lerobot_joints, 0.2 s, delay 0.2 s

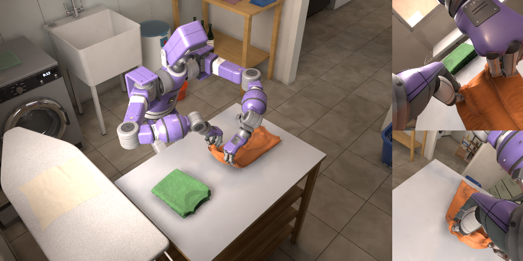R joints 121 54 -88 121 98 -58 -16, 432 -84 904, -1 -6 -100, 18 98 -6, 1, tips 14 36 125, 20 52 126, 2 52 126, -13 47 122. L joints 122 13 -92 68 120 -58 -49, 560 -98 903, 0 -7 -100, 7 100 -7, 4, tips 15 -33 125, 21 -53 126, 7 -52 127, -13 -47 121. Torso joints 339. Base. Camera 1299 -953 2102, -56 49 -67, 69 73 -3
{"right_j1.pos": 121.0, "right_j2.pos": 54.4, "right_j3.pos": -87.8, "right_j4.pos": 120.6, "right_j5.pos": 98.3, "right_j6.pos": -58.5, "right_j7.pos": -15.6, "right_grip.pos": 2, "right_thumb_x.pos": 14.3, "right_thumb_y.pos": 35.6, "right_thumb_z.pos": 124.8, "right_index_x.pos": 20.0, "right_index_y.pos": 51.9, "right_index_z.pos": 125.8, "right_middle_x.pos": 2.0, "right_middle_y.pos": 52.2, "right_middle_z.pos": 125.6, "right_ring_x.pos": -12.9, "right_ring_y.pos": 47.4, "right_ring_z.pos": 121.9, "left_j1.pos": 122.2, "left_j2.pos": 13.1, "left_j3.pos": -91.8, "left_j4.pos": 67.5, "left_j5.pos": 119.7, "left_j6.pos": -58.1, "left_j7.pos": -48.7, "left_grip.pos": 4, "left_thumb_x.pos": 15.2, "left_thumb_y.pos": -33.5, "left_thumb_z.pos": 124.7, "left_index_x.pos": 21.1, "left_index_y.pos": -53.1, "left_index_z.pos": 126.4, "left_middle_x.pos": 6.7, "left_middle_y.pos": -52.0, "left_middle_z.pos": 126.6, "left_ring_x.pos": -12.9, "left_ring_y.pos": -47.0, "left_ring_z.pos": 121.4, "t1.pos": 338.7, "forward.pos": 0.0, "left.pos": 0.0, "turn_left.pos": 0.0}

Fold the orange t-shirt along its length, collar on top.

{"right_j1.pos": 124.4, "right_j2.pos": 49.7, "right_j3.pos": -86.0, "right_j4.pos": 119.4, "right_j5.pos": 99.3, "right_j6.pos": -62.1, "right_j7.pos": -10.9, "right_grip.pos": 0, "right_thumb_x.pos": 19.5, "right_thumb_y.pos": 73.6, "right_thumb_z.pos": 105.8, "right_index_x.pos": 19.4, "right_index_y.pos": 30.7, "right_index_z.pos": 115.6, "right_middle_x.pos": 5.2, "right_middle_y.pos": 40.9, "right_middle_z.pos": 120.1, "right_ring_x.pos": -12.0, "right_ring_y.pos": 47.2, "right_ring_z.pos": 121.6, "left_j1.pos": 123.6, "left_j2.pos": 17.1, "left_j3.pos": -89.3, "left_j4.pos": 70.1, "left_j5.pos": 120.8, "left_j6.pos": -60.6, "left_j7.pos": -48.9, "left_grip.pos": 0, "left_thumb_x.pos": 19.3, "left_thumb_y.pos": -71.3, "left_thumb_z.pos": 106.3, "left_index_x.pos": 18.8, "left_index_y.pos": -28.0, "left_index_z.pos": 114.0, "left_middle_x.pos": 4.7, "left_middle_y.pos": -38.1, "left_middle_z.pos": 119.2, "left_ring_x.pos": -12.9, "left_ring_y.pos": -47.0, "left_ring_z.pos": 121.4, "t1.pos": 338.7, "forward.pos": 0.0, "left.pos": 0.1, "turn_left.pos": 0.0}
